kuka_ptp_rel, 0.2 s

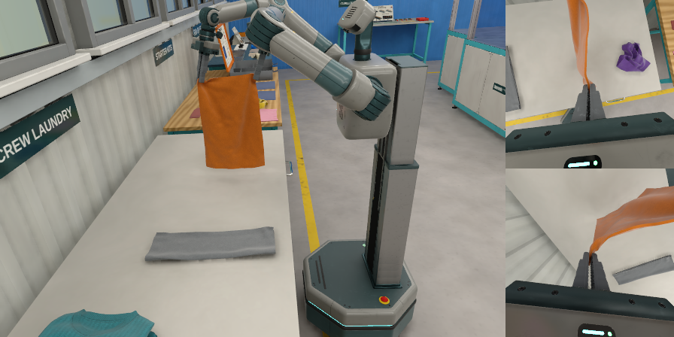R joints 135 17 -128 74 131 -70 171, 723 -113 1281, 26 10 -96, -76 64 -14, 6. L joints 126 7 -84 106 105 -86 100, 476 -112 1281, 34 -13 -93, -5 -99 12, 3. Torso joints 739. Base. Camera 400 1448 1632, 7 -89 -46, -100 -4 -6

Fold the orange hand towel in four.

R: GRIP(7.0)
L: GRIP(0.0)
